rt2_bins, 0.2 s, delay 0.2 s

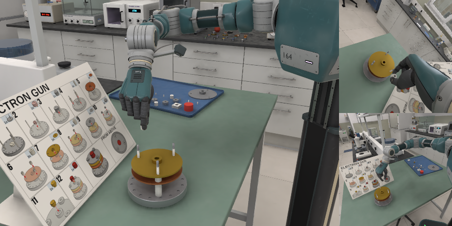R 533 -66 160, -1 1 -100, 54 84 0, 2, tips 15 34 124, 16 58 125, 7 45 63, -10 42 56, -22 41 51. Base. Camera 805 635 523, -40 -82 -41, -90 44 -1

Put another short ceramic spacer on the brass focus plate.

0 132 131 120 127 129 127 255 128 128 128 128 128 128 128 128 128 128 128 128 128 128 128 128 128 128
